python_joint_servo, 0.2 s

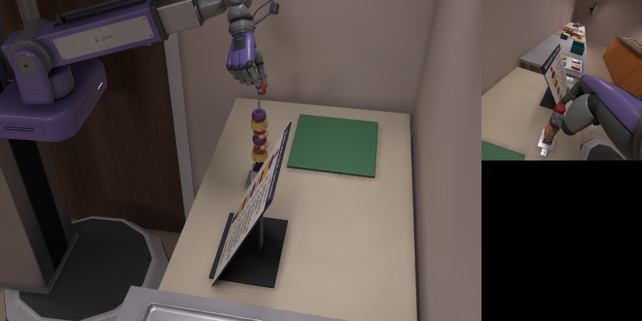R joints -7 104 75 -42 -93 109, 658 -57 306, 40 -7 -92, -17 -98 0, 0, tips 18 34 121, 16 63 122, 7 33 70, -8 29 64, -17 31 57. Torso joints 628. Base. Camera 804 -1246 1030, -13 77 -63, 99 15 -3
arm.servo_j([-0.125, 1.819, 0.075, -0.731, -1.626, 1.896])
arm.gripper.move(0.000)
arm.move_thumb(0.018, 0.034, 0.121)
arm.move_index(0.016, 0.063, 0.122)
arm.move_middle(0.007, 0.033, 0.070)
arm.move_ring(-0.008, 0.029, 0.064)
arm.move_little(-0.017, 0.031, 0.057)
torso.move(0.628)
base.move(0.000, 0.000, 0.000)

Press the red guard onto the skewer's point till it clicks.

arm.servo_j([-0.116, 1.819, 0.072, -0.738, -1.628, 1.895])
arm.move_thumb(0.017, 0.058, 0.110)
arm.move_index(0.021, 0.035, 0.112)
arm.move_middle(0.007, 0.033, 0.069)
arm.move_ring(-0.008, 0.028, 0.063)
